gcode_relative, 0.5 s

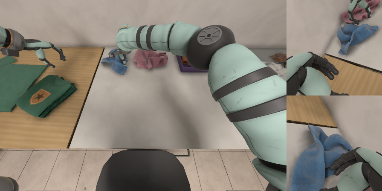R 656 119 886, -1 0 -100, 90 43 -1, 39, tips 13 13 105, 18 66 106, 3 65 106. L 545 386 976, 0 -1 -100, -91 41 -1, 40, tips 13 -13 104, 18 -65 105, 3 -65 105. Base. Head 0 45. Camera 191 3 1263, 52 0 -85, 0 -100 0

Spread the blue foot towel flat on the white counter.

T1 G91 G1 X2.4 Y-1.7 Z-4.6 A-0.1 B-0.4 C-3.9 S46.6
T1 M100 (thumb) -0.1 -3.1 0.0
T1 M100 (index) 0.0 2.8 0.0
T1 M100 (middle) 0.0 3.5 0.0
T2 G91 G1 X-0.1 Y-0.4 Z0.2 A0.0 B0.0 C0.0 S40.5
